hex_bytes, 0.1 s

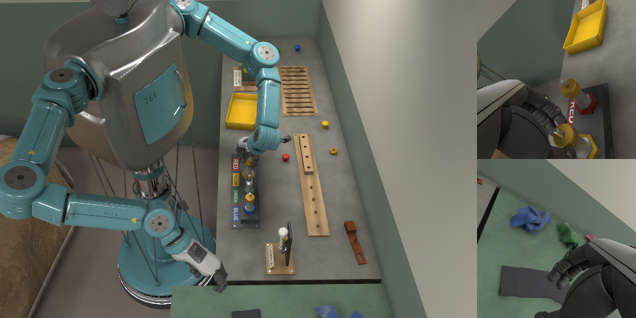R -85 937 525, 0 100 0, 87 0 -50, 42, tips 15 18 124, 24 75 126, 7 76 125. L 26 1045 1031, 0 100 0, 60 0 -80, 26, tips 15 -26 124, 24 -69 126, 6 -65 125. Base. Camera 1139, -1 71 71, 100 1 0

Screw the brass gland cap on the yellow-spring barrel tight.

8008008008008008008F68008008008008008008008008008247FD7428018027B987F7FF82A8018007EE8008007CB801800800800
